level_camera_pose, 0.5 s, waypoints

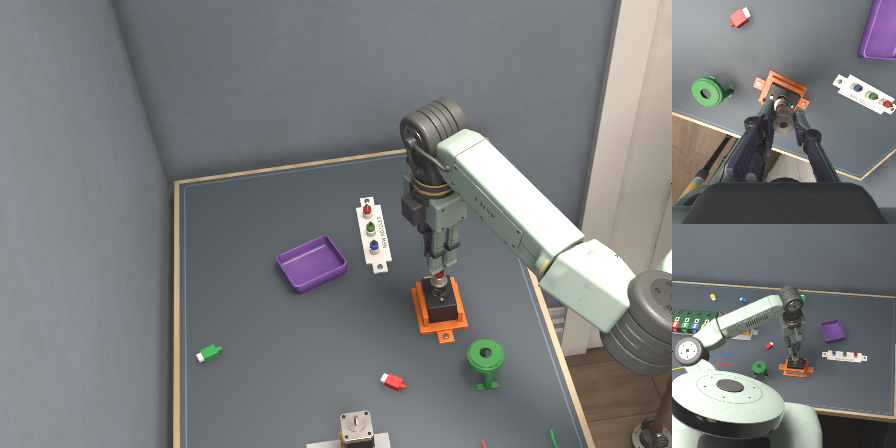R 65 1048 895, 0 100 0, -52 0 85, 24. Base. Camera 1190, -6 74 68, 100 8 0
R516762474500600500448500585024 B500500500

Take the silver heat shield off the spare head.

R495770478500600500448500585000
